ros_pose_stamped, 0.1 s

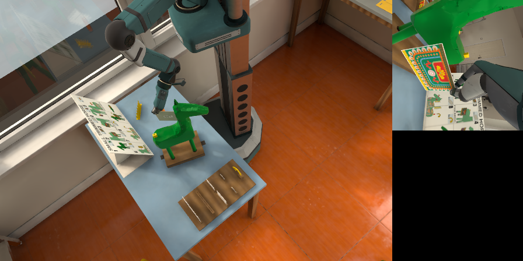R 364 175 937, 53 -15 -83, 42 90 11, 0, tips 16 40 124, 17 51 125, 6 45 63. Base. Camera 255 995 2108, -3 -48 -88, -94 32 -14
pose: {position: {x: 0.3639, y: 0.1748, z: 0.9366}, orientation: {x: 0.224, y: 0.930, z: -0.010, w: 0.290}}
gripper: {position: 0.0000}
thumb: {thumb_x: 0.0155, thumb_y: 0.0399, thumb_z: 0.1236}
index: {index_x: 0.0169, index_y: 0.0512, index_z: 0.1250}
middle: {middle_x: 0.0064, middle_y: 0.0454, middle_z: 0.0626}
base: {forward: 0.0000, left: 0.0000, turn_left: 0.000}

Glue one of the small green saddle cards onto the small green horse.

pose: {position: {x: 0.3607, y: 0.2001, z: 0.9507}, orientation: {x: 0.168, y: 0.907, z: 0.050, w: 0.383}}
thumb: {thumb_x: 0.0179, thumb_y: 0.0487, thumb_z: 0.1206}
index: {index_x: 0.0184, index_y: 0.0425, index_z: 0.1215}
middle: {middle_x: 0.0064, middle_y: 0.0455, middle_z: 0.0626}
base: {forward: 0.0001, left: 0.0000, turn_left: 0.000}
